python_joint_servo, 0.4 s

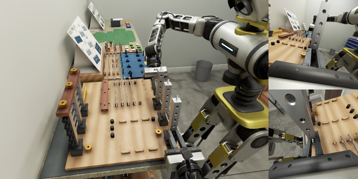R joints 90 57 -109 123 -73 35 -40, 350 -65 936, 0 70 -71, 100 0 0, 12. L joints 29 70 -62 96 -10 66 -120, 351 189 936, 0 -100 0, -100 0 0, 14. Torso joints 421. Base. Camera 537 584 1419, -10 -82 -57, -99 12 -1
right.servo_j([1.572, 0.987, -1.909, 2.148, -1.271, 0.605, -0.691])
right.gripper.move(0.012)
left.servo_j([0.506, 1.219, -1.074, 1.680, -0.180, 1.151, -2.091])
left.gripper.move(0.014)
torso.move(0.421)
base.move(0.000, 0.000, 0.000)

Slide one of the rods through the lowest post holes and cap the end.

right.servo_j([1.569, 0.991, -1.905, 2.147, -1.262, 0.606, -0.703])
right.gripper.move(0.000)
left.servo_j([0.550, 1.230, -1.132, 1.673, -0.152, 1.159, -2.114])
left.gripper.move(0.000)
